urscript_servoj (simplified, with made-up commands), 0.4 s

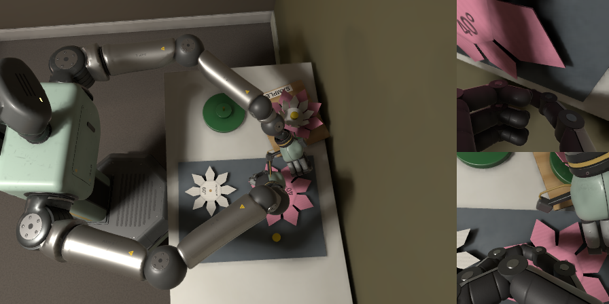R joints 104 20 -108 65 -56 38 137, 672 -26 122, 0 53 -85, 98 15 9, 0, tips 0 -19 137, 23 -40 43, 0 -11 143, -23 -40 40. L joints 89 18 -104 61 -31 -1 45, 822 21 46, 59 -42 -69, 15 89 -42, 0, tips 0 0 145, 23 -11 108, 0 -11 108, -23 -11 108. Torso joints 599. Base. Camera 553 -329 1291, -1 31 -95, 100 2 0
right: servoj([1.8212, 0.3464, -1.8888, 1.1364, -0.9704, 0.6710, 2.3994])
right: rq_move(255)
right: set_thumb([0.000, -0.019, 0.137])
right: set_index([0.023, -0.040, 0.043])
right: set_middle([0.000, -0.011, 0.143])
right: set_ring([-0.023, -0.040, 0.040])
left: servoj([1.5546, 0.3167, -1.8116, 1.0571, -0.5406, -0.0242, 0.7861])
left: rq_move(255)
left: set_thumb([0.000, 0.000, 0.145])
left: set_index([0.023, -0.011, 0.108])
left: set_middle([0.000, -0.011, 0.108])
left: set_ring([-0.023, -0.011, 0.108])
set_torso([0.599])
set_base([0.000, 0.000, 0.0000])

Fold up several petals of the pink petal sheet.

right: servoj([1.6490, 0.3336, -1.8123, 0.9118, -0.8929, 0.6223, 2.5406])
right: set_thumb([0.000, -0.005, 0.135])
right: set_index([0.023, -0.012, 0.022])
right: set_middle([0.000, 0.000, 0.022])
right: set_ring([-0.023, -0.009, 0.020])
left: servoj([1.5405, 0.2984, -1.8135, 1.0214, -0.5298, -0.0146, 0.7748])
left: set_middle([0.000, -0.012, 0.109])
left: set_ring([-0.023, -0.011, 0.109])
